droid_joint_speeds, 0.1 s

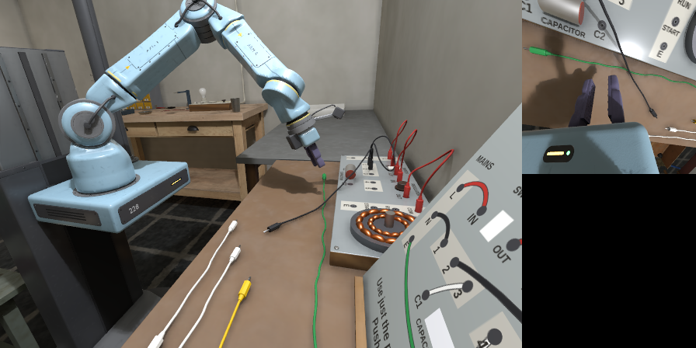R joints -47 51 -51 106 -90 -36 -75, 630 123 97, 43 3 -90, 48 -85 20, 21. Torso joints 514. Base. Camera 693 -494 304, -31 88 -35, 95 31 -7

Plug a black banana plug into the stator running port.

[0.14, 0.11, -0.19, -0.11, -0.67, -0.53, 0.36, 0.71, -0.001, 0.000, 0.000, 0.00]
